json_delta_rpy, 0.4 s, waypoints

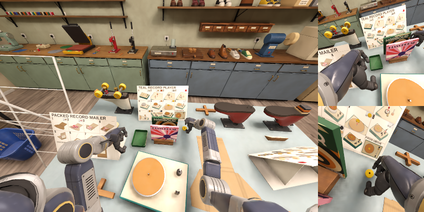R 613 -159 49, -1 29 -96, 100 0 -1, 28, tips 16 17 107, 16 77 107, 6 43 74, -10 41 66, -21 39 59. L 365 191 238, 9 -40 -91, -98 -20 0, 29, tips 16 -16 107, 16 -77 107, 7 -44 74, -10 -41 66, -21 -39 60. Base. Camera 116 7 737, 72 6 -69, 8 -100 0

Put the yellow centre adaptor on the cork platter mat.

{"right": {"position": {"x": 25.4, "y": -0.4, "z": -53.8}, "rotation": {"roll": 0.0, "pitch": -0.6, "yaw": 0.0}, "thumb": {"thumb_x": 0.1, "thumb_y": 0.0, "thumb_z": 0.0}, "index": {"index_x": 0.0, "index_y": -0.1, "index_z": 0.0}, "middle": {"middle_x": 0.0, "middle_y": 0.0, "middle_z": 0.1}, "ring": {"ring_x": 0.0, "ring_y": 0.0, "ring_z": 0.1}, "little": {"little_x": 0.2, "little_y": 0.0, "little_z": -0.1}}, "left": {"position": {"x": -0.6, "y": -0.1, "z": 0.1}, "thumb": {"thumb_x": 0.4, "thumb_y": -0.2, "thumb_z": -0.3}, "index": {"index_x": 0.1, "index_y": 0.5, "index_z": 0.0}, "middle": {"middle_x": 0.0, "middle_y": 0.0, "middle_z": 0.1}, "ring": {"ring_x": 0.0, "ring_y": 0.0, "ring_z": 0.2}, "little": {"little_x": 0.2, "little_y": 0.0, "little_z": 0.0}}, "base": {"forward": 0.1, "left": -0.1, "turn_left": 0.0}}
